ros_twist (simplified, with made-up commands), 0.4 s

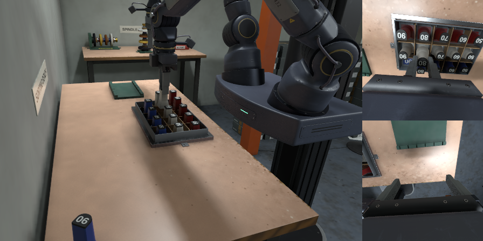R 341 -401 182, 0 0 -100, -1 -100 0, 110. L 390 -97 99, 0 0 -100, 0 100 0, 23. Base. Camera 643 700 364, -34 -85 -41, -93 35 5

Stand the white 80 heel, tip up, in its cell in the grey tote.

right_twist: {linear: {x: 0.000, y: 0.000, z: 0.000}, angular: {x: 0.00, y: 0.00, z: 0.00}}
right_gripper: {position: 0.110}
left_twist: {linear: {x: 0.003, y: -0.001, z: -0.058}, angular: {x: 0.00, y: 0.00, z: 0.00}}
left_gripper: {position: 0.000}
cmd_vel: {linear: {x: 0.000, y: 0.000}, angular: {z: 0.000}}
